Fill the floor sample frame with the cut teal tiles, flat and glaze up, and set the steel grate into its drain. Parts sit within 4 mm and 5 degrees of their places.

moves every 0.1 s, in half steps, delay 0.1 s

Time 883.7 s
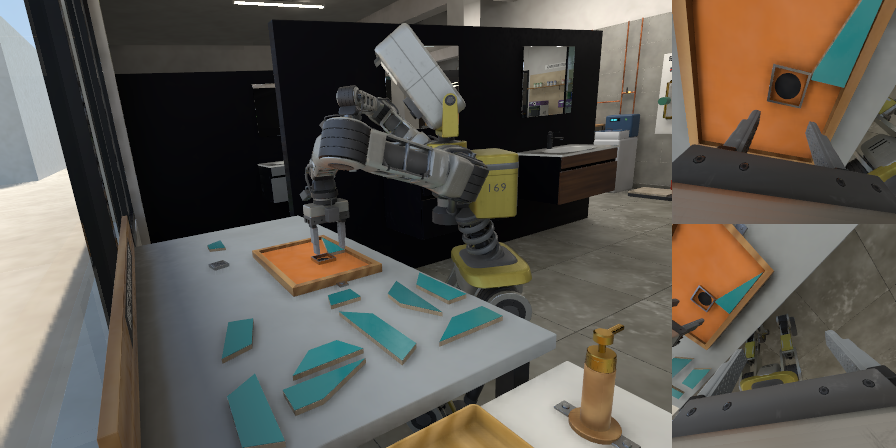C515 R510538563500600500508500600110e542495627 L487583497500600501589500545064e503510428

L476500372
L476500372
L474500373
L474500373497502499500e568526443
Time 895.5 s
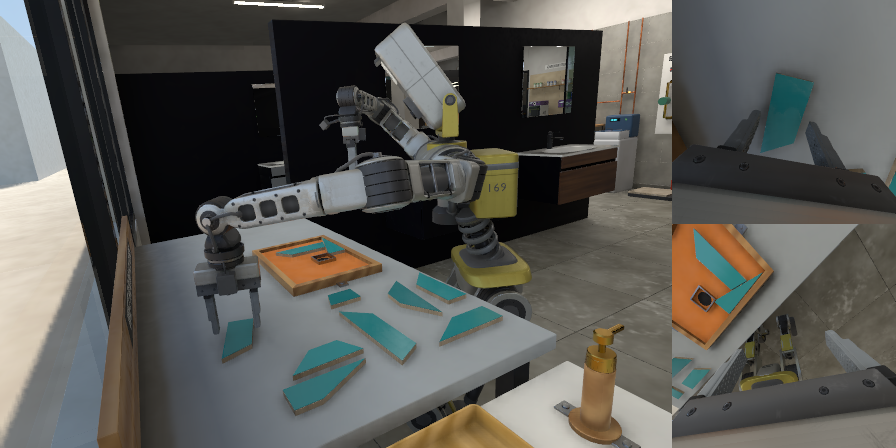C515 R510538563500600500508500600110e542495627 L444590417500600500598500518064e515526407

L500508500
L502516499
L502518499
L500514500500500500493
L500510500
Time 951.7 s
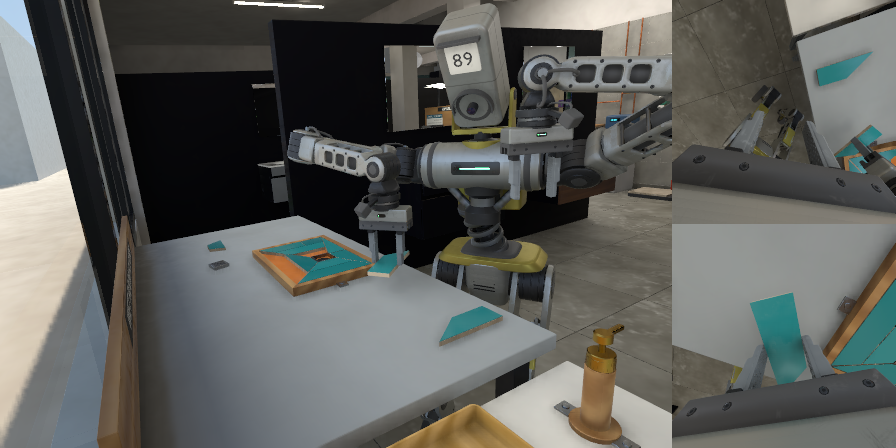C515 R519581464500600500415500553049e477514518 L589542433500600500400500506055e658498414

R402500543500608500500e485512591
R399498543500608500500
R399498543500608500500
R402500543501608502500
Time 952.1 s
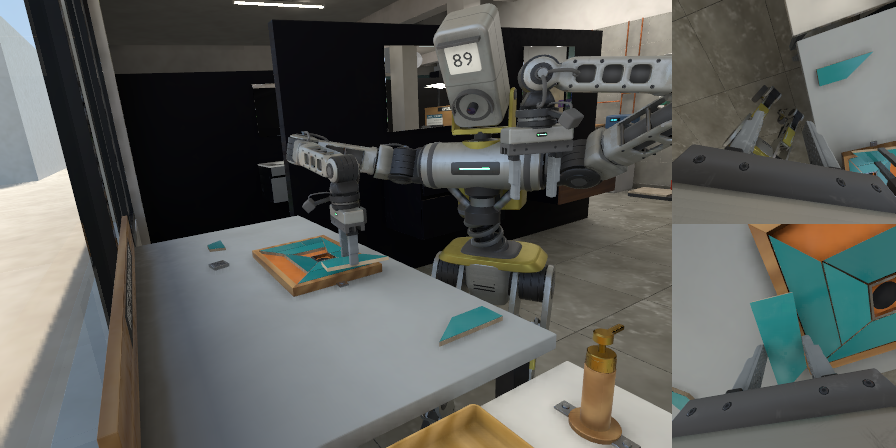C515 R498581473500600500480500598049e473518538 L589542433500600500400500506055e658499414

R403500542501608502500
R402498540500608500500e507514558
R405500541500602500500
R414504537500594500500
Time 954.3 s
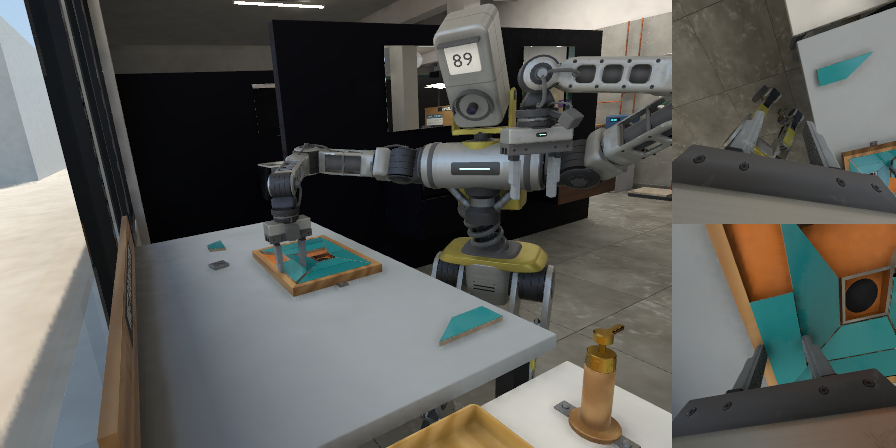C515 R463590488500600500589500545049e474527559 L589542433500600500400500506055e658499414

hold
R500500500500498500510
R500500500500500500506
R500500500500500500500
hold
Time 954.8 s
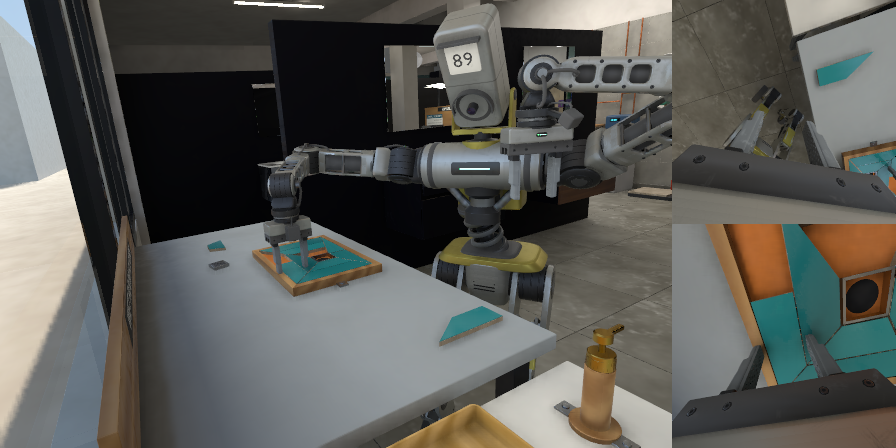C515 R463590488500600500589500545055e474527559 L589542433500600500400500506055e658499414

R500494500500500500460
R501482502500500500460
R496472508500506500488
R483468518497516499500
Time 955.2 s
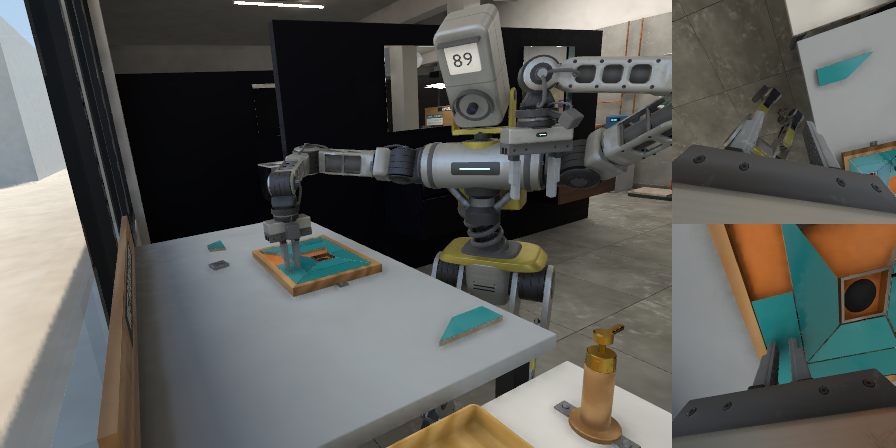C515 R463588488500600500589500546015e475527559 L589542433500600500400500506055e658499414

R461476540494532499500
R439488564491552497500
R422498582489566498500
R413500593487576499500
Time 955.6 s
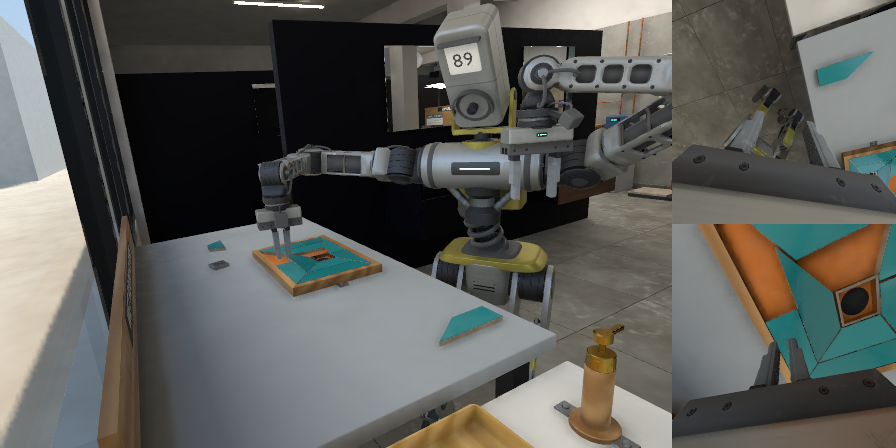C515 R456583496501600496597500523014e477530567 L589542433500600500400500506055e658499414

R406500598487580502500
R404500599488580503500
R403500600489580505500e526526533
R403500600488580508500e518524524
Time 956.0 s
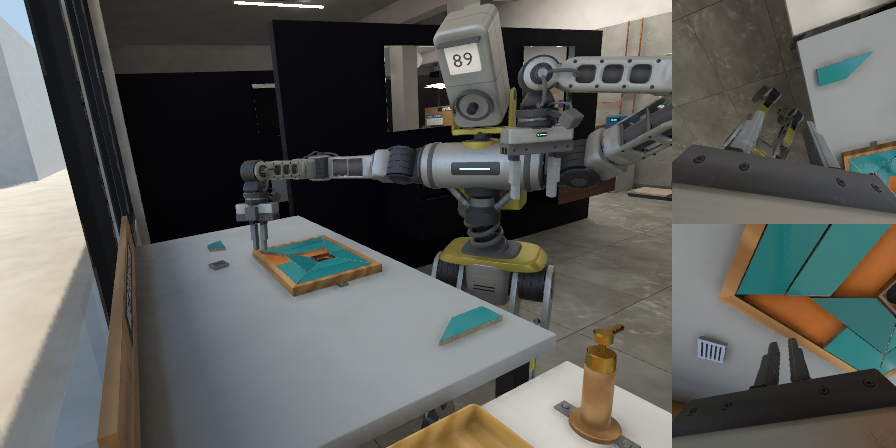C515 R436583517496599486594499466014e484537580 L589542433500600500400500506055e658499414

R403500600490580511500e513518516
R402500602493580512500e507508507
R401500604494580513500e499498498
R401502604495580515500e490490488
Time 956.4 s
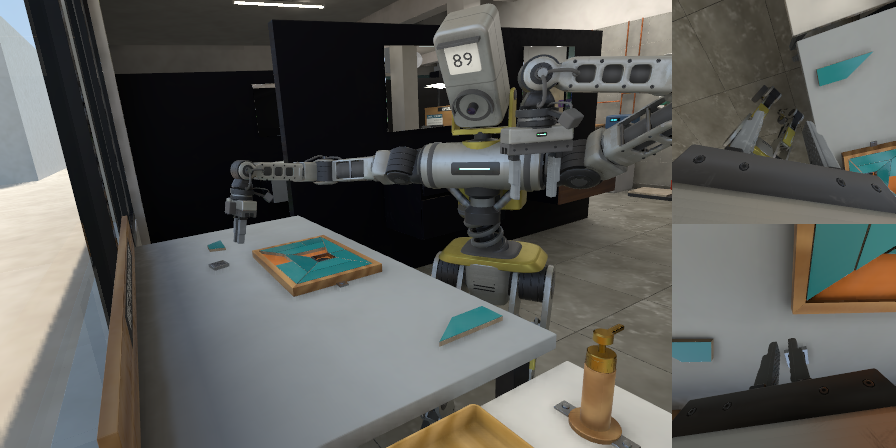C515 R418583536483597485564500423014e487541584 L589542433500600500400500506055e658499414

R404506601497578514500
R408514596500574514500
R422522582502562513500
R445522558502544511500
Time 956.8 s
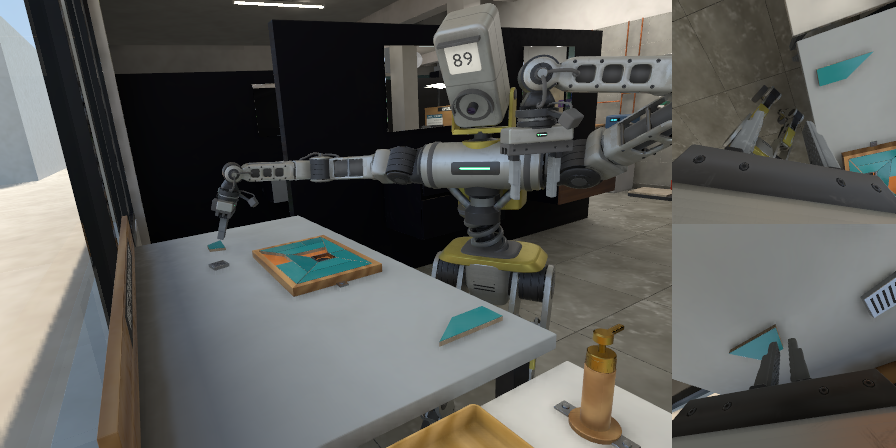C515 R395585561467595498504499400014e483537579 L589542433500600500400500506055e658498414

R466516532502526506500
R483510511502510503500
R494506502
R497502499501500502500
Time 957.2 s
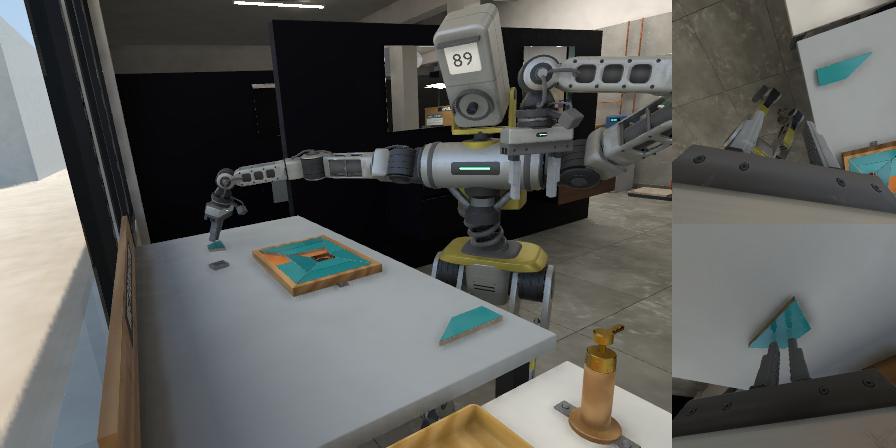C515 R387589570464593507481500402014e479533572 L589542433500600500400500506055e658498414

hold
hold
hold
R500508500
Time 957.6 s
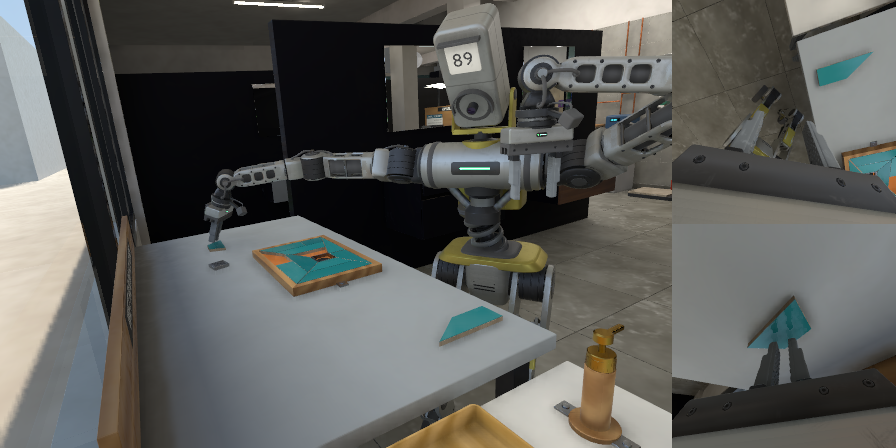C515 R387589570463593507481500402014e479533571 L589542433500600500400500506055e658498414

R498514501
R498516501
R499512498
hold
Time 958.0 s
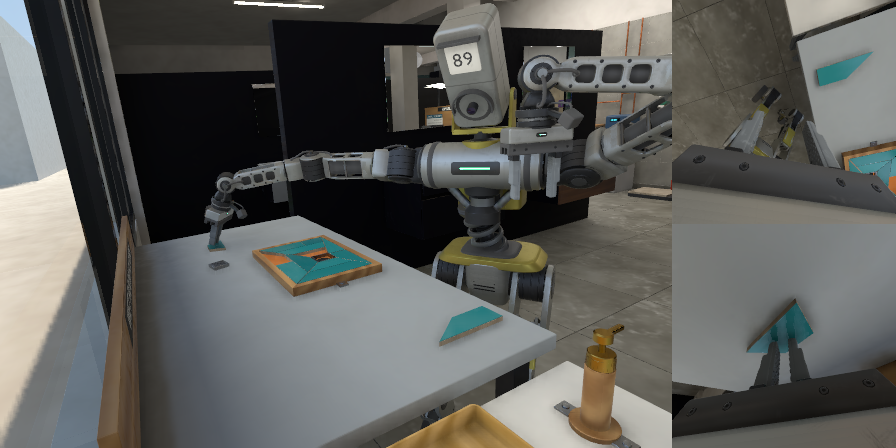C515 R387592570463593507481500402014e479534571 L589542433500600500400500506055e658498414

R502504499
R506502498
R517504496
R534504494
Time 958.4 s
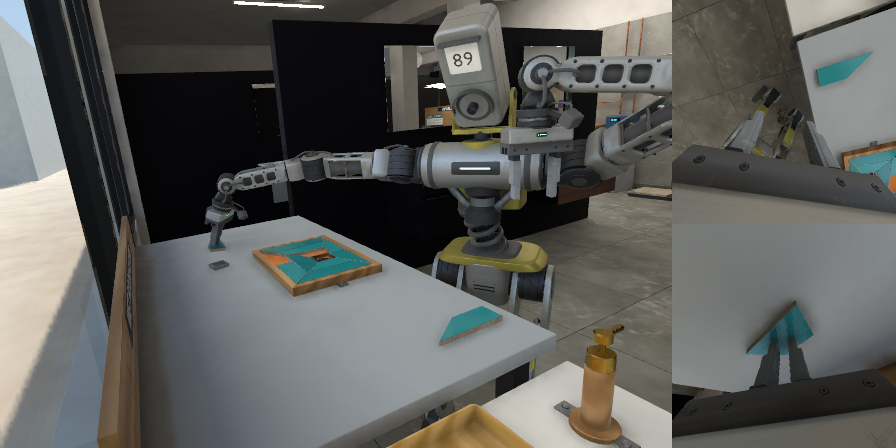C515 R387592570463593507481500402014e479534572 L589542433500600500400500506055e658498414

R549504491
R557504492
R558504490
R560504489
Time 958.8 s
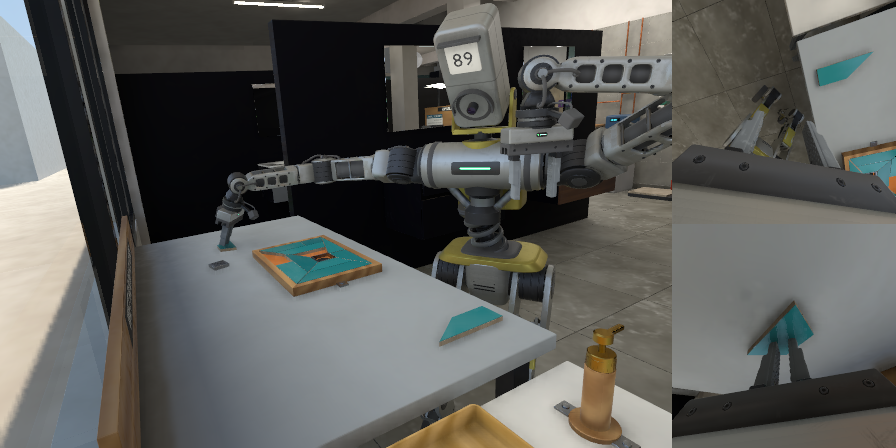C515 R398592568462592507481500402014e486539583 L589542433500600500400500506055e658498414

R557502492
R542502494
R525502498
R512496500
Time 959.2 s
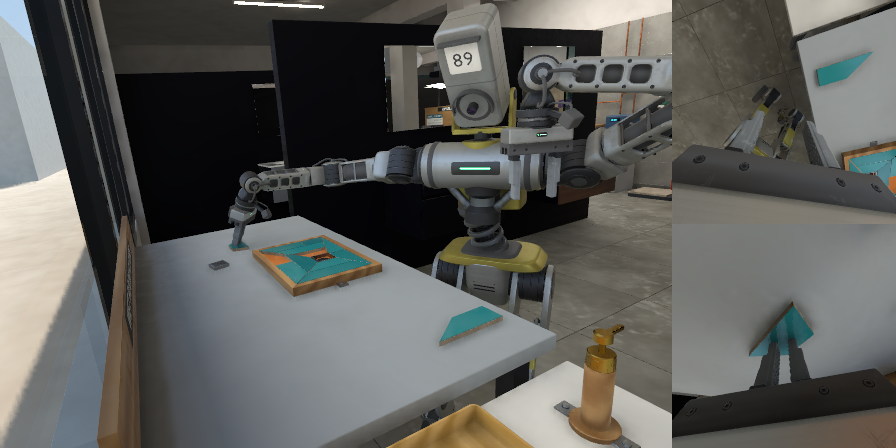C515 R408592566463592507481500402014e494544591 L589542433500600500400500506055e658498414

R504488499499500498540
R502482499499502498540
R500480500499506498540
R501482502498518494514
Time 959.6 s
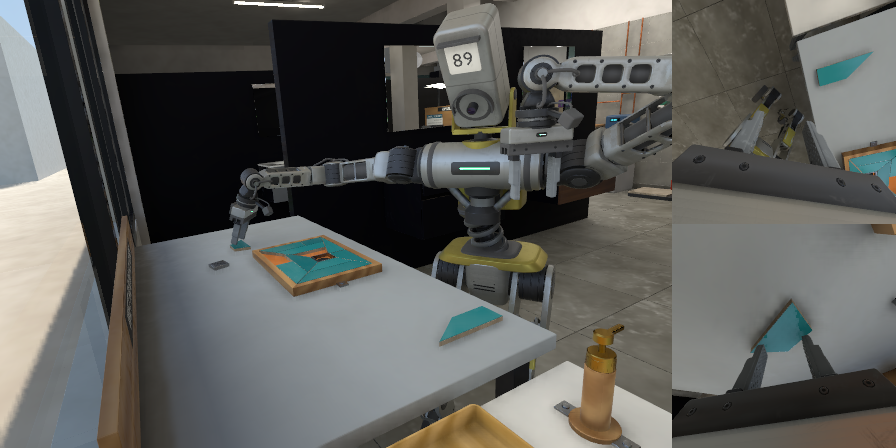C515 R409590566463593507481500402049e494544592 L589542433500600500400500506055e658498414

R501486502496534486500
R503494501491552479500
R504502499489566476500
R506506498484572475500
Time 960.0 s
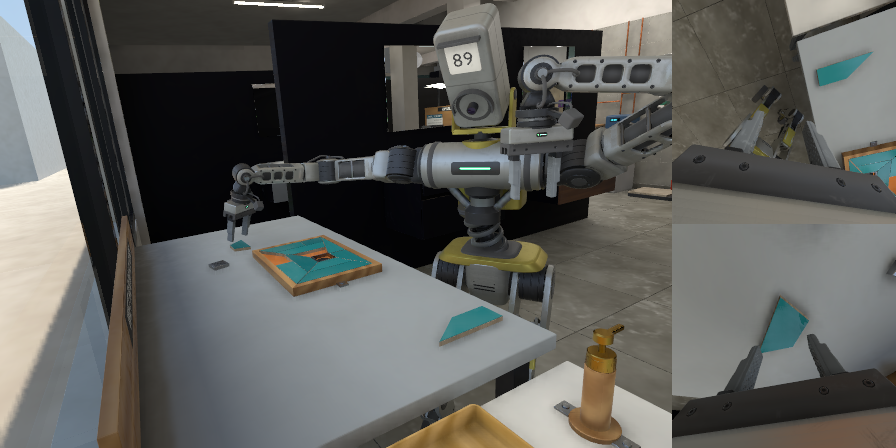C515 R409587566477597511452499412063e490541587 L589542433500600500400500506055e658498414

R505506497480572477500
R504510495481564482500
R502510496484552487500
R501508497488534493500
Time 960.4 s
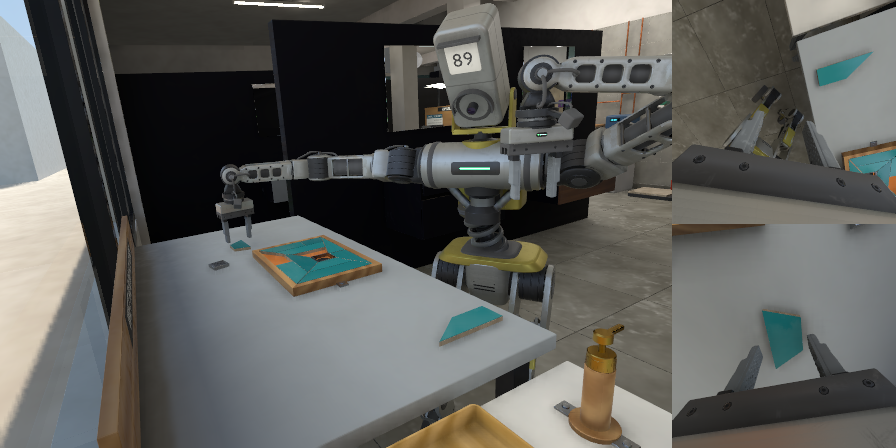C515 R410589565497600504415500447063e483536578 L589542433500600500400500506055e658498414

R501504497493518497500
hold
hold
R497510499500494500500
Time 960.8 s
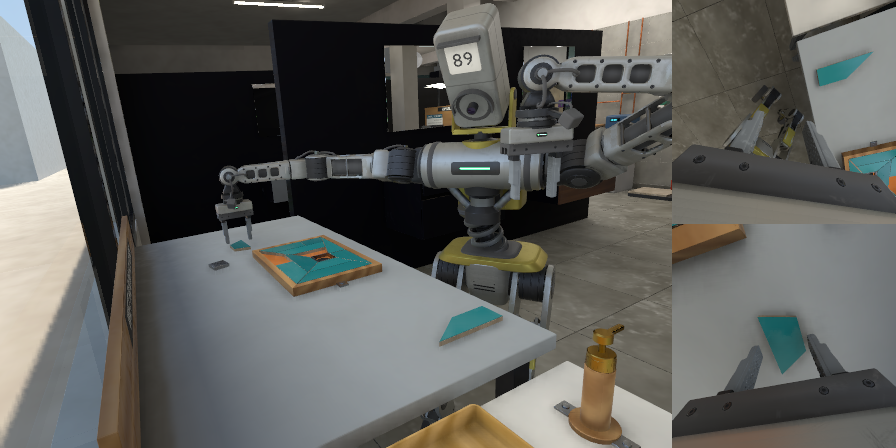C515 R410590565500600500409500458063e482535576 L589542433500600500400500506055e658498414

R496520501500490500500
R496520501500492500500
R497514499500496500493
R500508500
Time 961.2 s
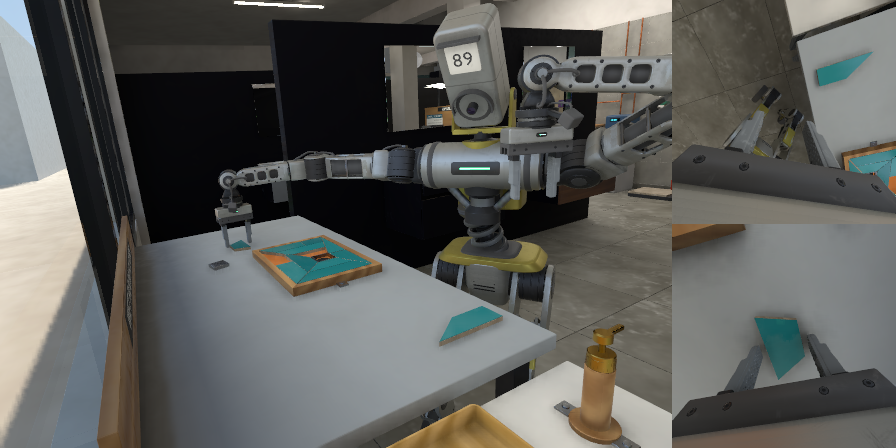C515 R410593565500600500412500453063e481535575 L589542433500600500400500506055e658498414

hold
R500502500
R500500500500500500483
R500500500
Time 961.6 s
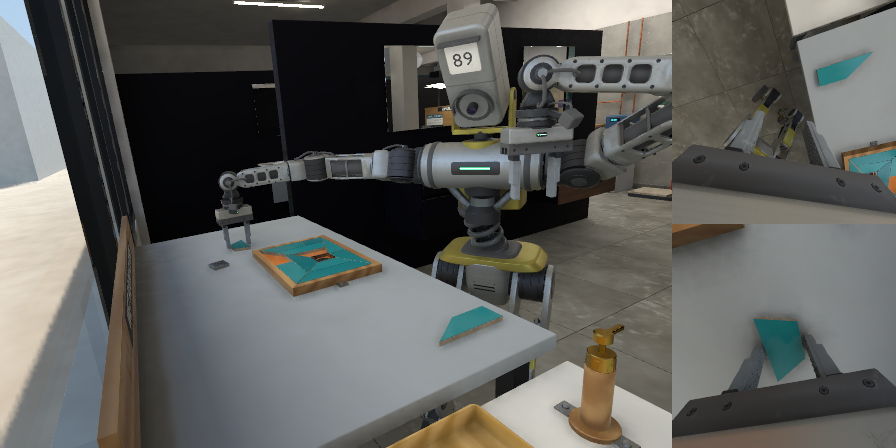C515 R410594565500600500412500453056e481535575 L589542433500600500400500506055e658498414

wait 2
R500498500
R500484500
R500468500
R503450498500498500500
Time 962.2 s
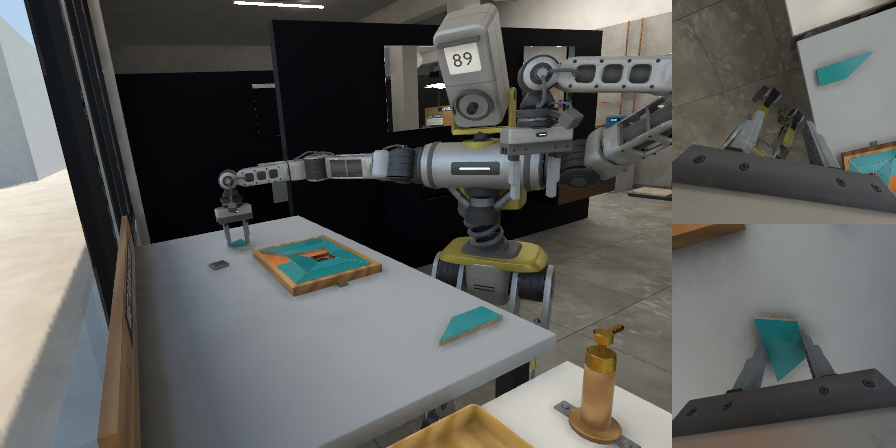C515 R410592565500600500412500453049e481535575 L589542433500600500400500506055e658498414

R508444495500494500500
R525454484500484500500
R547472469500470500500
R574488452500452500500e536536548
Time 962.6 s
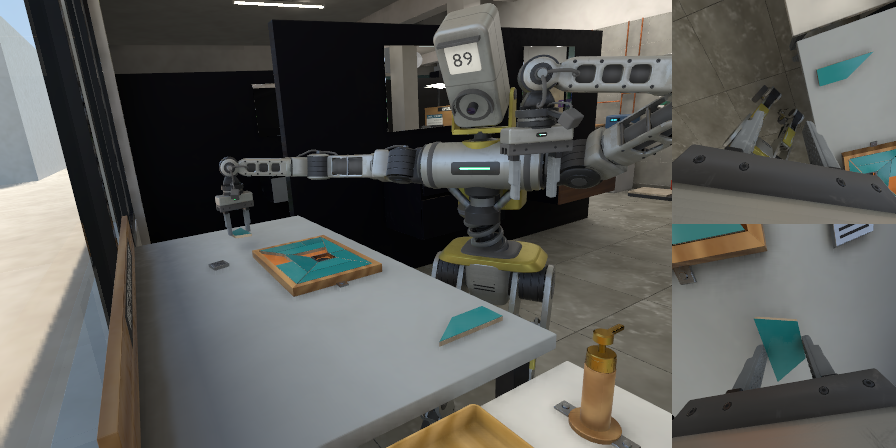C515 R413582562500600500416500445049e482535578 L589542433500600500400500506055e658498414

R593496437500438500500e538544547
R603500430500430500500e535538539
R606500428499428498500e533530531
R608500427499428498500e525516524
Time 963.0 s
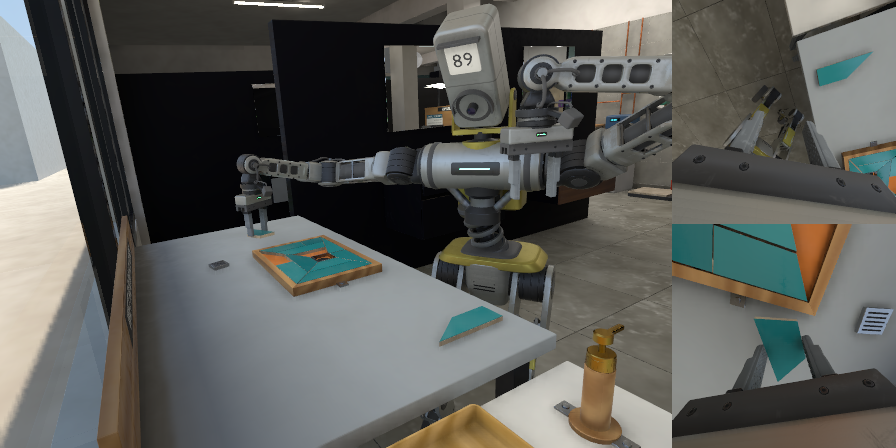C515 R433581549499600501449500414049e490543588 L589542433500600500400500506055e658499414

R608500427501426497500e519504518
R609502429501426497500
R608502427499428496500
R604504429499432496500
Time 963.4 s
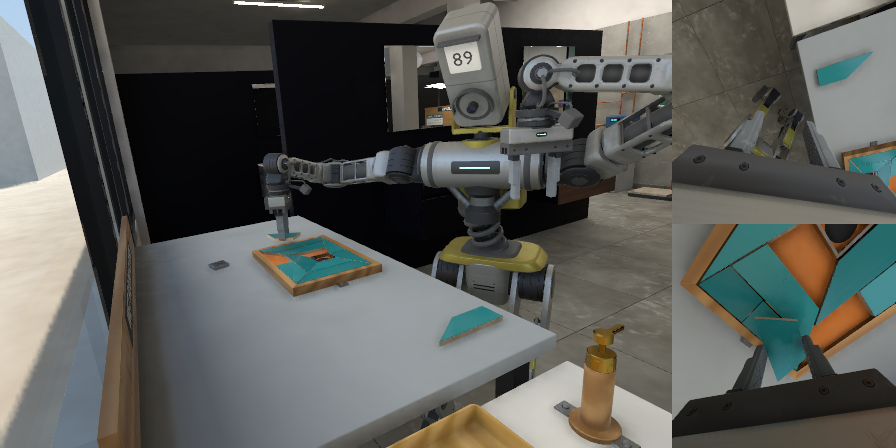C515 R456581534499600500501500400049e495545592 L589542433500600500400500506055e658498414

R594506436499436498500
R574512452499450498500e488496489
R550520467501468497500
R524524482501484497500
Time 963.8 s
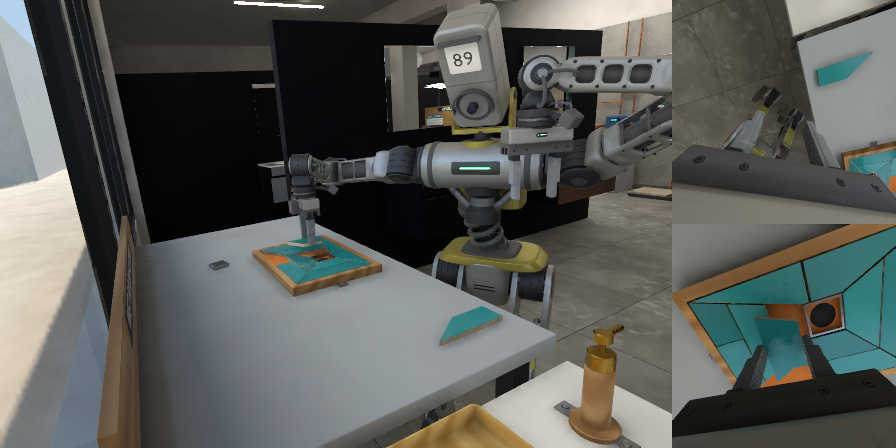C515 R474583522499600500541501409049e493543590 L589542433500600500400500506055e658498414

R510522493499494498500
R502514499
R500508500
hold
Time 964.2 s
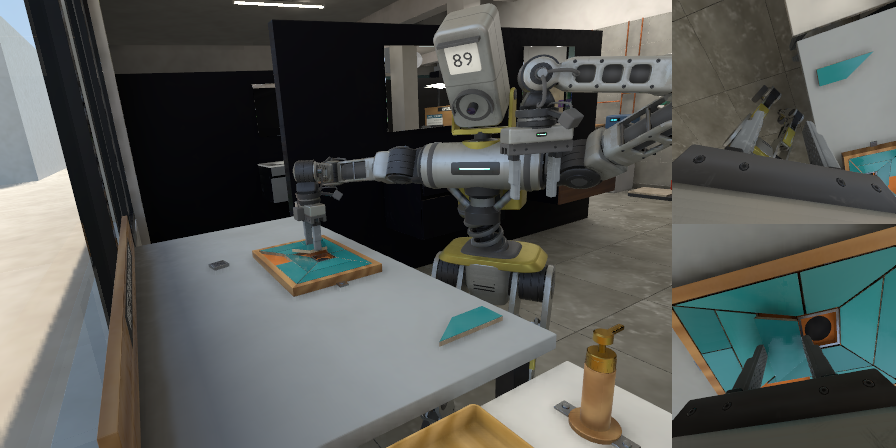C515 R476587520500600500545500411049e492543590 L589542433500600500400500506055e658498414

R500502500
hold
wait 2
R500500500500502500500
R500502500500504500500
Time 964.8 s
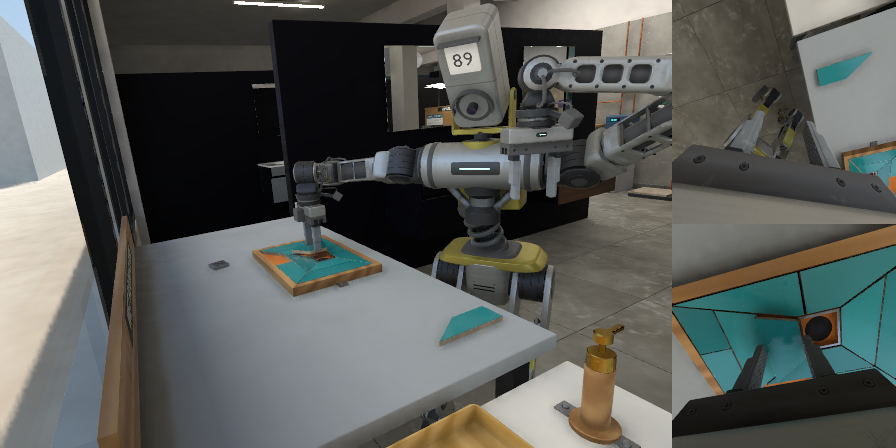C515 R476587520500600500545500411049e492543590 L589542433500600500400500506055e658499414

R501502502
R503506501500502500500
R502508499
R500508500
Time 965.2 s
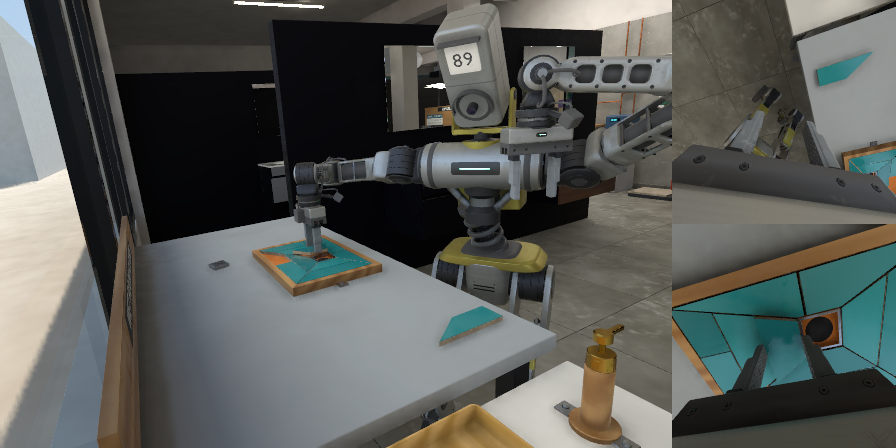C515 R476588520500600500543500410049e493543590 L589542433500600500400500506055e658499414

R500508500
R500506500
hold
hold
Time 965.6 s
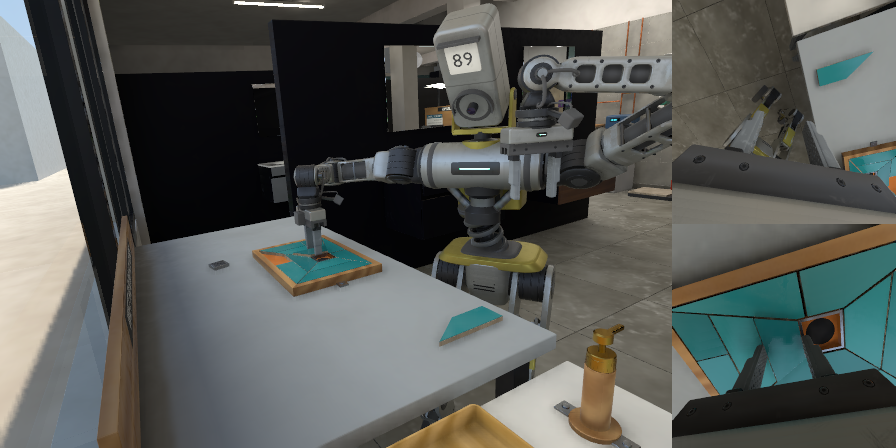C515 R476590520500600500543500410049e493543590 L589542433500600500400500506055e658499414

R500500500500500500510
R500500500500500500506
R500498500500500500505
R500488500
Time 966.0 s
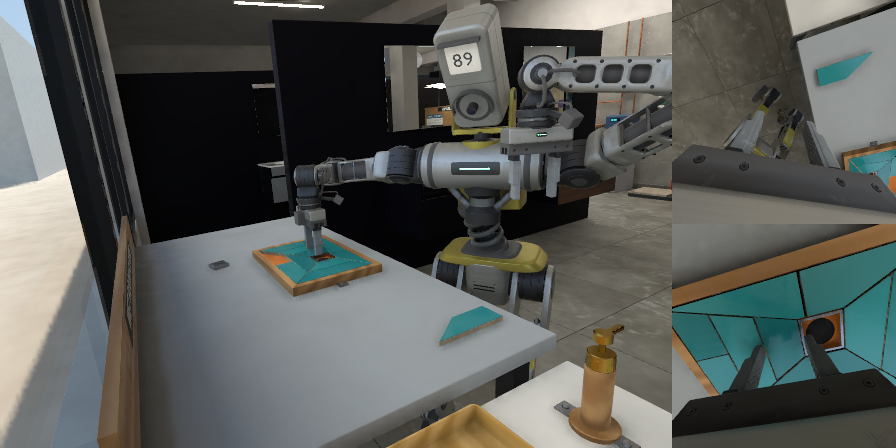C515 R476590520500600500543500410055e493543590 L589542433500600500400500506055e658499414

R501476497500498500500
R506470484500488500500
R514472467500474500500
R529482438500452500500
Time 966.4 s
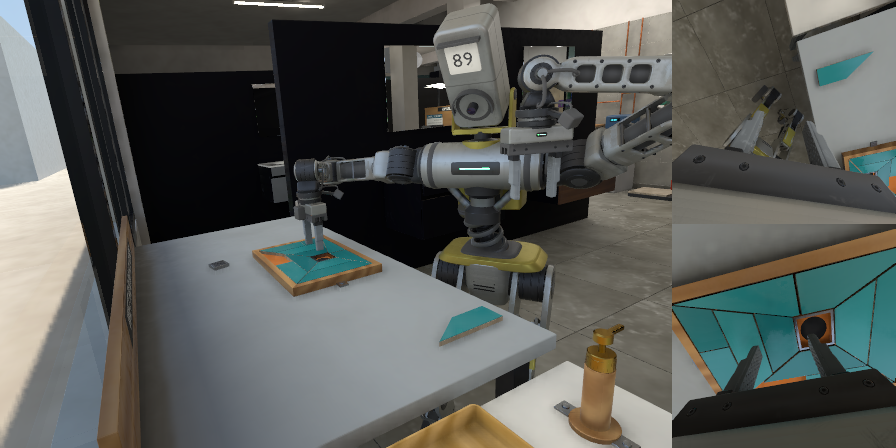C515 R477585518500600500548500413064e491542589 L589542433500600500400500506055e658499414

R542492410500434500500
R552500394502420499500
R559500389500414500500
R565500388500410500500e454442372
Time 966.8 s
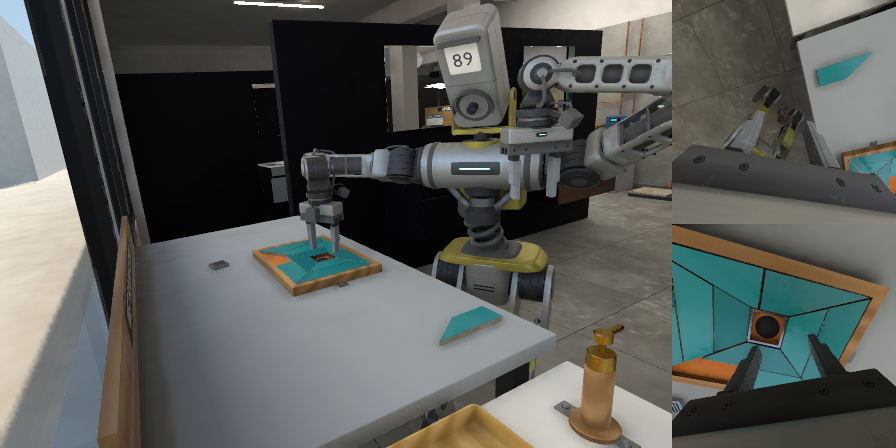C515 R486583499500600501585500448064e480533573 L589542433500600500400500506055e658498414

R571500389499410498500e469444365
R572500391499410498500
R576500393499410498500
R578500393497410499500
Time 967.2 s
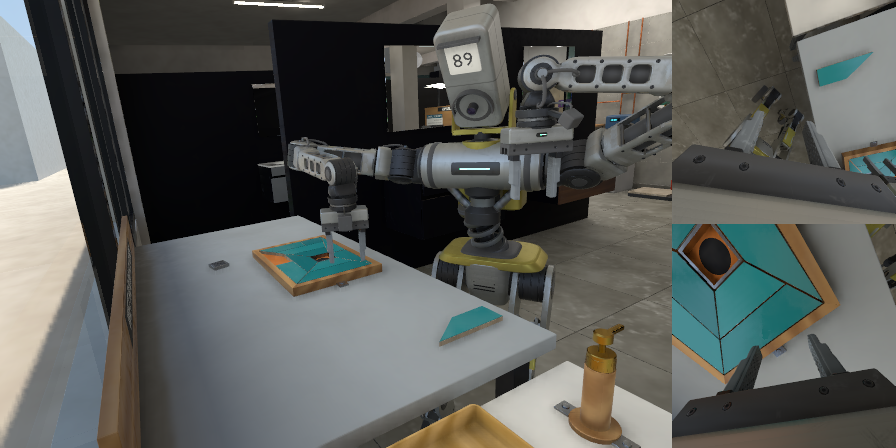C515 R501583475500600501599500512064e472522544 L589542433500600500400500506055e658499414

R582500396497410499500
R583500397499410498500e536488369
R583500397500408500500e546492374
R584500399497408499500e556500382
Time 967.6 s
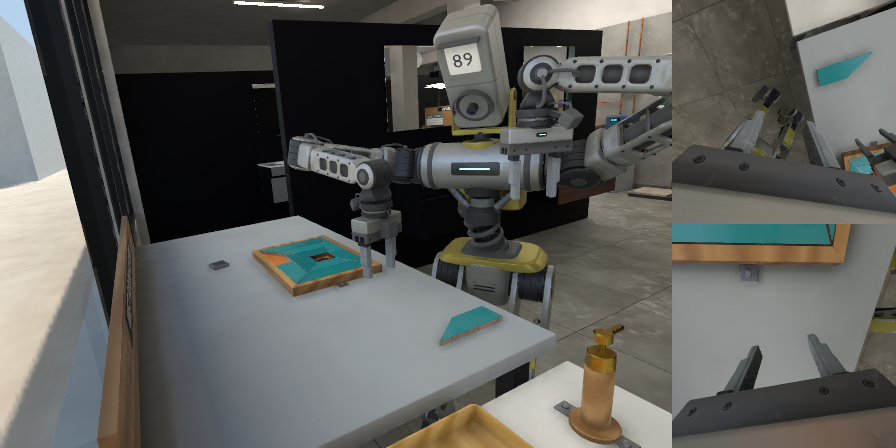C515 R519583453500600501570499571064e477519515 L589542433500600500400500506055e658499414

R586500401497410499500
R584502399499410498500
R584506399499410498500
R581514404497414499500
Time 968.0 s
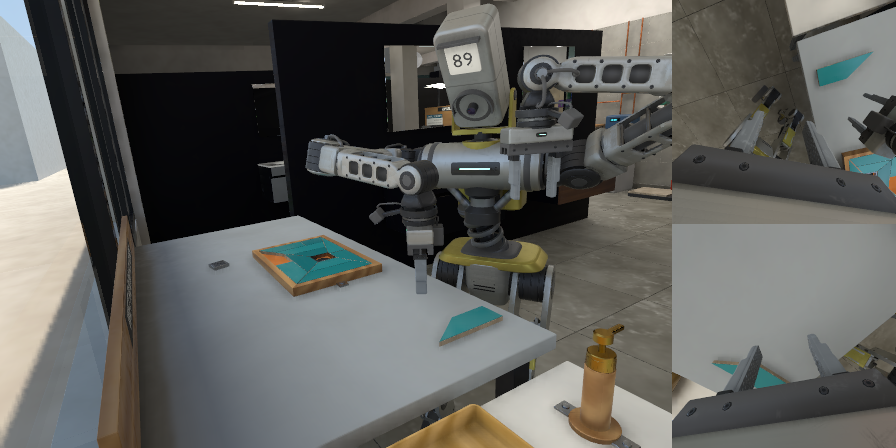C515 R535583434500600501518499598064e491520490 L589542433500600500400500506055e658499414

R572522412497422499500
R554526433498440501500
R535524455498460501500
R515516476497480499500
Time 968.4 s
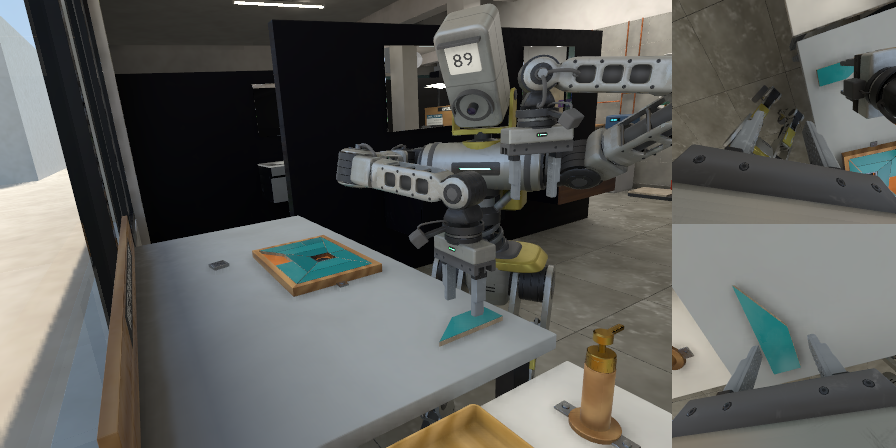C515 R551588417500600501462499593064e508526474 L589542432500600500400500506055e658499414

R503510491
hold
R499500498500500500500
hold
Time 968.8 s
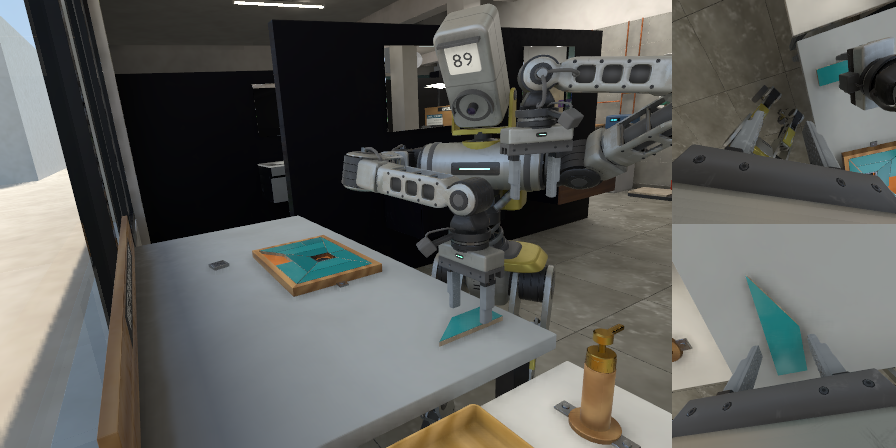C515 R553590414500600500454500589064e511528472 L589542433500600500400500506055e658499414

R500500500
R500502500
R498510501
R497516499
R497518499
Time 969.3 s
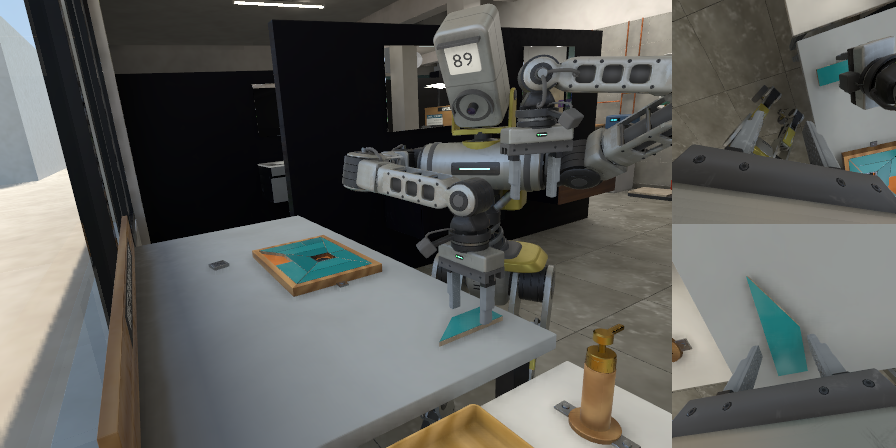C515 R553591413500600500454500589064e512528472 L589542433500600500400500506055e658499414

R500514500500500500492
R500508500
R500504500500500500484
hold
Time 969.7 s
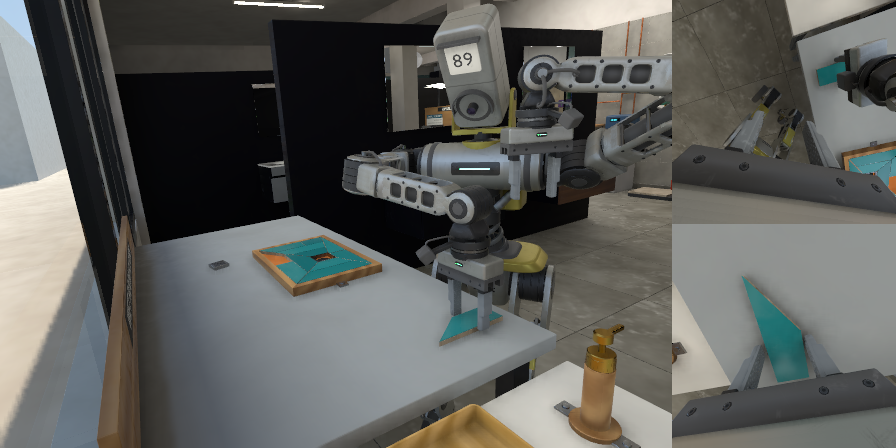C515 R553594413500600500454500589056e511530472 L589542433500600500400500506055e658499414

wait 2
R500498500
R500486500
R498468501
R497450502
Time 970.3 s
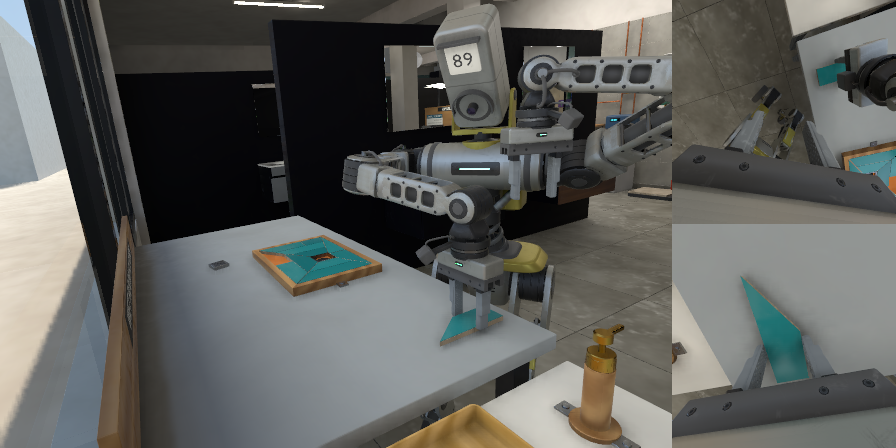C515 R553593413500600500454500589049e511530472 L589542433500600500400500506055e658499414

R494442506500502500500
R478454521500510500500
R461472540500518500500
R439488559500526500500
